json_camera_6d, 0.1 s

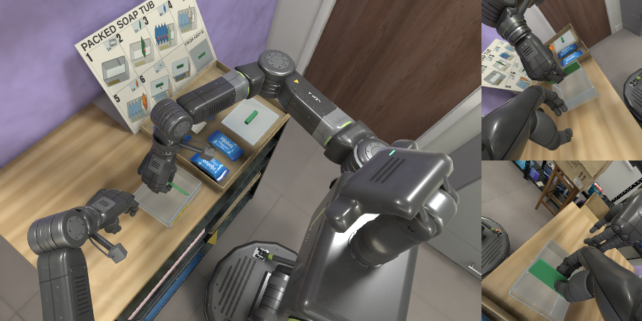R -193 57 853, -2 26 97, -51 83 -23, 0, tips 15 40 124, 24 53 125, 7 52 125, -10 43 56, -22 42 51. L -284 143 777, -13 46 88, -43 77 -47, 31, tips 15 -24 124, 24 -70 126, 6 -70 126, -10 -41 66, -22 -39 59. Base. Camera 1733, 13 -46 -88
{"right": {"position": [-0.193, 0.057, 0.853], "rotation": [0.858, 0.500, -0.116, -0.513, 0.826, -0.232], "gripper": 0.000, "thumb": [0.015, 0.040, 0.124], "index": [0.024, 0.053, 0.125], "middle": [0.007, 0.052, 0.125], "ring": [-0.010, 0.043, 0.056], "little": [-0.022, 0.042, 0.051]}, "left": {"position": [-0.284, 0.143, 0.777], "rotation": [0.895, 0.436, -0.097, -0.427, 0.771, -0.473], "gripper": 0.031, "thumb": [0.015, -0.024, 0.124], "index": [0.024, -0.070, 0.126], "middle": [0.006, -0.070, 0.126], "ring": [-0.010, -0.041, 0.066], "little": [-0.022, -0.039, 0.059]}, "base": [0.000, 0.000, 0.000]}

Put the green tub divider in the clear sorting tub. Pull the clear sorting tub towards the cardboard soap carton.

{"right": {"position": [-0.193, 0.057, 0.853], "rotation": [0.858, 0.500, -0.116, -0.513, 0.826, -0.233], "gripper": 0.000, "thumb": [0.016, 0.054, 0.119], "index": [0.023, 0.048, 0.123], "middle": [0.005, 0.044, 0.121], "ring": [-0.010, 0.043, 0.056], "little": [-0.022, 0.042, 0.051]}, "left": {"position": [-0.283, 0.143, 0.777], "rotation": [0.895, 0.436, -0.097, -0.427, 0.770, -0.474], "gripper": 0.031, "thumb": [0.015, -0.023, 0.124], "index": [0.024, -0.069, 0.126], "middle": [0.007, -0.070, 0.126], "ring": [-0.010, -0.041, 0.066], "little": [-0.021, -0.039, 0.059]}, "base": [0.000, 0.000, 0.000]}
